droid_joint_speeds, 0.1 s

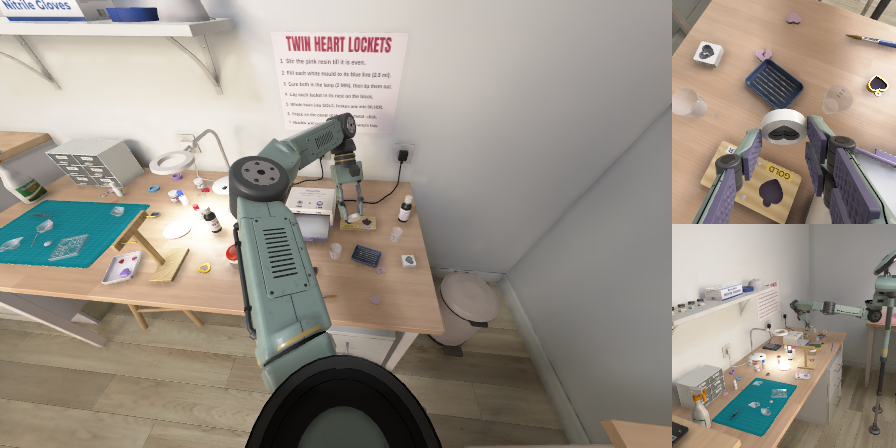R joints -33 104 104 61 48 106 131, 763 -7 111, -48 -19 -86, -37 93 0, 41. Torso joints 599. Base. Head 4 45. Camera 237 6 580, 70 5 -71, 7 -100 0

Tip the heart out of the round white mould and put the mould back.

[0.17, 0.15, 0.09, -0.33, 0.53, -0.43, 0.20, 0.71, -0.002, 0.000, 0.000, 0.00, 0.00, 0.00]
